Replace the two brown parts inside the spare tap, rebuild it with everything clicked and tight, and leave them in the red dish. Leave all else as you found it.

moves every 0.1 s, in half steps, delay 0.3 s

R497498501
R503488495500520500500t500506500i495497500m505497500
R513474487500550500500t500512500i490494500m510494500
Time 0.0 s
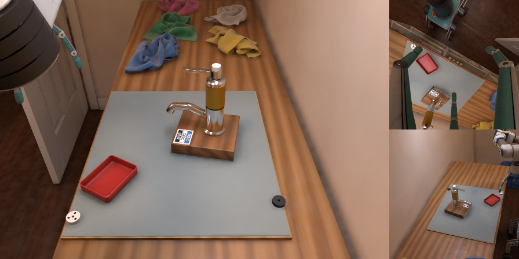C539 R410600418500600500502500600175t500404700i583548700m417548700e445540338

R525462473500578500500t500512500i490494500m510494500
R538458460500596500500t500511500i491495500m509495500
R548460447500604500500t500511500i490495500m510495500
R557464441500608500500t500511500i491495500m509495500
R559470437500610500500t500511500i491495500m509495500e506464417
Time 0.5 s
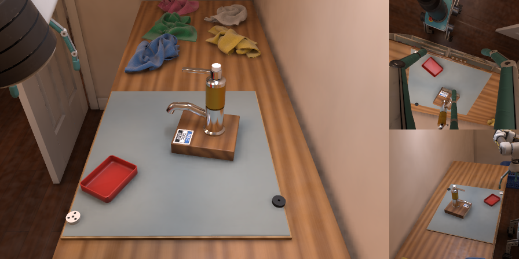C539 R412596416500600500527500596153t500417700i572541700m428541700e445538336

R560474436500612500500t500511500i491494500m509494500
R559476437498614499500t500511500i491494500m509494500
R561478437498616499500t500511500i490494500m510494500
R561480437500618500500t500511500i490495500m510495500
R561480437500620500500t500511500i490495500m510495500
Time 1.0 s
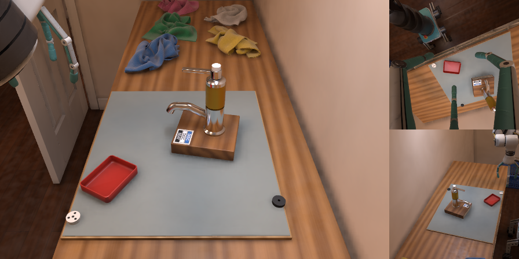C539 R425590404500600501588500547114t500438700i555532700m445532700e447530318

R561480437500624500500t500512500i490494500m510494500e488470423
R560480438500626500500t500512500i490494500m510494500e483466424
R560480438500630500500t500511500i490494500m510494500e480466429
R560480438500632500500t500505500i496497500m504497500e477468433
R561482437500636500500t500503500i495497500m505497500e476470439
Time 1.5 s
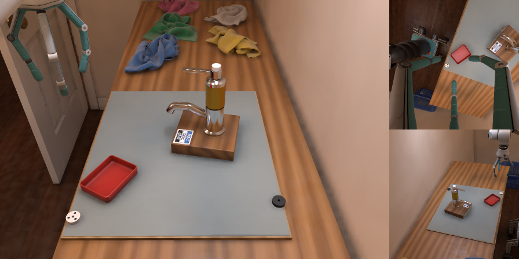C539 R436586392500600500597500477080t500455700i541524700m459524700e446526306

R561482437500638500500t500505499i495497499m505497499e474470442
R560480438498638499500t500510498i488493498m512493498e471468443
R560480438500640500500t500499500i499500500m501500500e471470447
R562480439500640500500i503502501m497502501e471472452
R561480437500642500500e470472456
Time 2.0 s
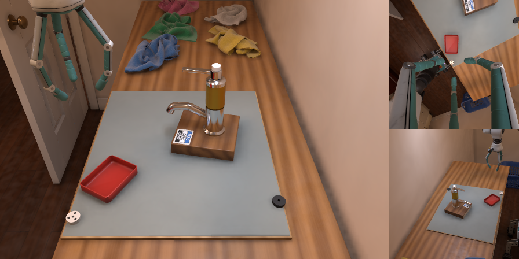C539 R448583380500600501543501410056t500466699i530517699m470517699e442519292

R561480437498642499500e468472460
R561480437498642499500e470472465
R560480438498640499500e471474471
R562480439500640500500e471476471
R562480439500638500500e472478476
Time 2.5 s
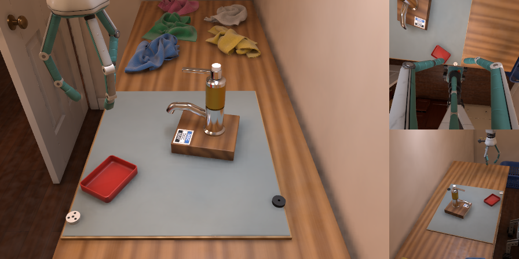C539 R462579366500600500444500417059t500464700i531518700m469518700e434512281

R560480438500636500500e475480480
R561480437498634499500e477482484
R561480437498632499500e479482488
R560480438498630499500e484484492
R560480438498628499500e486486496
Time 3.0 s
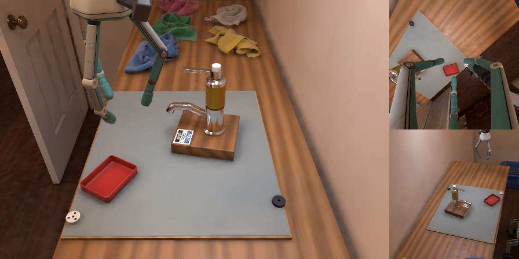C539 R475576354499600501400500495059t500464700i531518700m469518700e429507277

R560482438498624499500e492496493
R563480438498620499500e504508493
R563480438500618500500
R561482437500616500500e517522491
R561482437500614500500e516520493
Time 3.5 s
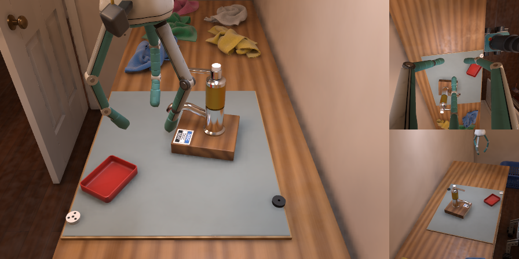C539 R486573343500600500425500566059t500464700i531518700m469518700e426505276

R560484438498612499500
R561484437498610499500e521522501
R560488438498608499500e524526503
R555494444498600499500
R544504454498592499500
